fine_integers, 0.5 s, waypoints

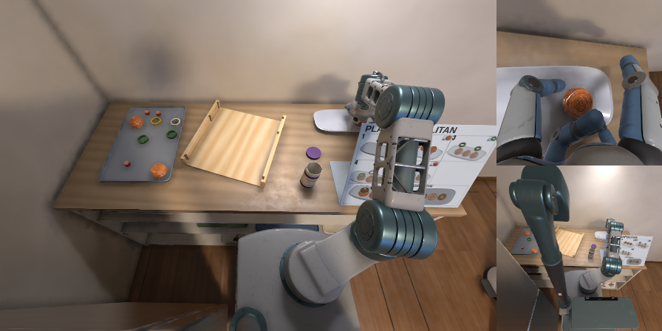R 689 -355 32, 35 -38 -85, -73 -68 1, 72, tips 0 -46 157, 100 0 155, 0 46 158, 24 0 99. Base. Head 0 58. Camera 9 163 699, 54 0 -84, 0 -100 0
68866,-35450,3167,25937,-11286,7223,7241,0,-4583,15728,9982,0,15476,0,4558,15798,2357,0,9859,0,0,0,-15,10042

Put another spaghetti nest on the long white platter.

67565,-31220,5686,26573,-10209,7393,7208,0,-4536,15775,10009,0,15463,0,4567,15785,2347,0,9857,-5,0,-3,-7,10042
